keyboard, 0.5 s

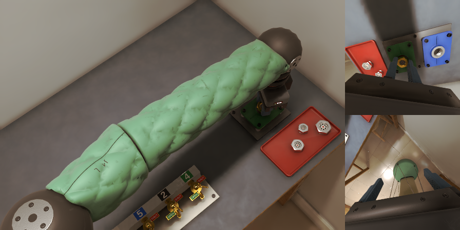R 356 474 13, 0 100 0, 100 0 5, 110. L 146 757 417, 0 100 0, -18 0 98, 26. Camera 810, -9 88 47, 100 10 0

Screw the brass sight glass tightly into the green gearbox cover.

L> e60 x26
